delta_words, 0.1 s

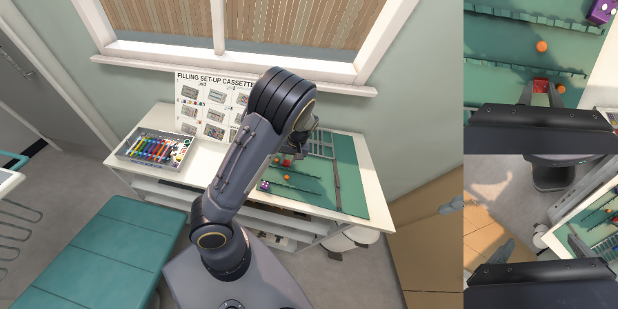R 449 312 68, 0 100 0, -62 0 78, 110. L 241 592 429, -1 100 0, -97 -1 23, 29. Base. Head 52 52. Camera 621, 0 78 62, 100 0 0

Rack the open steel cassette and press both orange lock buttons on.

R right 0 tipaway 0 L left 1 up 20 away 1 tipaway 0 close 8 B500500500
